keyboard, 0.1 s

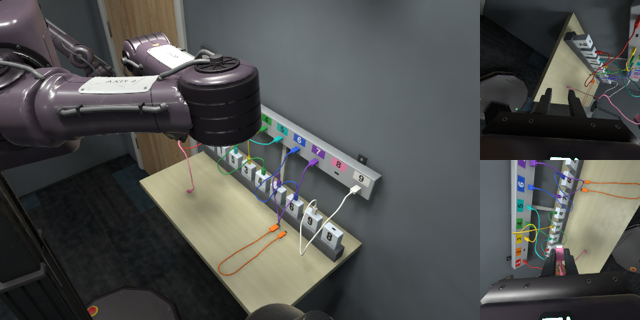R -97 493 705, 37 83 42, -40 55 -73, 15. L -326 638 965, 63 73 -29, 66 -69 -30, 32. Base. Camera 796, 0 63 77, 100 0 0

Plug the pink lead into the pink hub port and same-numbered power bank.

R> a5 r18 w13 i2 q1 l1 x15 L> d8 f4 s5 i3 e7 l1
